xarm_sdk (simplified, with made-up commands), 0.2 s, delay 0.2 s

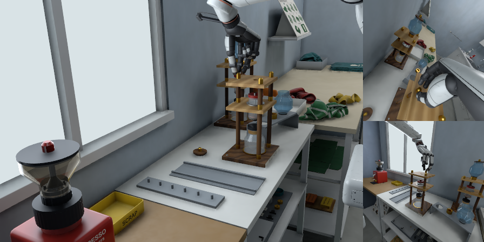R 627 -167 357, 0 0 -100, -20 -98 0, 21, tips 22 45 177, 34 87 178, 9 88 178, -14 57 89, -30 56 82. Base. Camera 121 1099 593, 50 -81 -31, -86 -51 -5
arm.set_servo_cartesian([626.9, -166.8, 357.3, 179.8, 0.0, -11.5])
arm.set_gripper_position(130)
arm.move_thumb(21.8, 45.2, 176.7)
arm.move_index(33.7, 87.3, 178.1)
arm.move_middle(8.6, 87.5, 177.9)
arm.move_ring(-13.9, 57.4, 89.2)
arm.move_little(-30.3, 55.6, 81.7)
base.move(0.0, 0.0, 0.0)

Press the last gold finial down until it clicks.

arm.set_servo_cartesian([626.7, -166.9, 355.3, 179.7, 0.0, -11.5])
arm.set_gripper_position(30)
arm.move_thumb(20.9, 52.7, 176.7)
arm.move_index(33.7, 78.4, 178.1)
arm.move_middle(8.6, 78.7, 177.9)
arm.move_ring(-14.0, 56.7, 94.1)
arm.move_little(-29.9, 55.9, 85.2)
